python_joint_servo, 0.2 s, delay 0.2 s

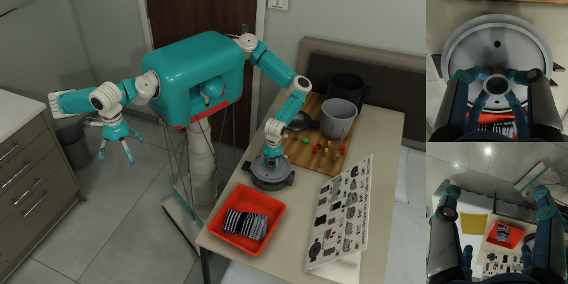R joints 54 105 -22 102 -66 115 114, 321 -495 450, 0 0 -100, 0 100 0, 126, tips 0 -73 123, 72 0 123, 0 72 123, -72 0 123. L joints 61 29 -65 92 -114 91 144, 442 95 90, 0 0 -100, 28 96 1, 35, tips 0 24 123, 23 0 123, 0 -24 123, -25 0 123. Torso joints 496. Base. Camera 1149 -697 1239, -59 40 -70, 59 81 -3
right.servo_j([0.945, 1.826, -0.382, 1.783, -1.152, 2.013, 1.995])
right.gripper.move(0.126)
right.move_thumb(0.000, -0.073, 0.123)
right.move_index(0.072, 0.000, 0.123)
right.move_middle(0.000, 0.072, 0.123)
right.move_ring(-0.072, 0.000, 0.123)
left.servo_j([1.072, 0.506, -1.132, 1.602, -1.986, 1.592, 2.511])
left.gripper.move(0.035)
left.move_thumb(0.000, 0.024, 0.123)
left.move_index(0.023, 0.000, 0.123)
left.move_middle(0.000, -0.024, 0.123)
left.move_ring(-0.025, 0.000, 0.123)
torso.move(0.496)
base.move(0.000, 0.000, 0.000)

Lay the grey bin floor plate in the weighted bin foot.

left.servo_j([1.066, 0.507, -1.133, 1.603, -1.994, 1.582, 2.510])
left.gripper.move(0.020)
left.move_thumb(0.000, 0.007, 0.115)
left.move_index(-0.001, 0.002, 0.111)
left.move_middle(0.000, -0.001, 0.111)
left.move_ring(-0.001, 0.002, 0.111)
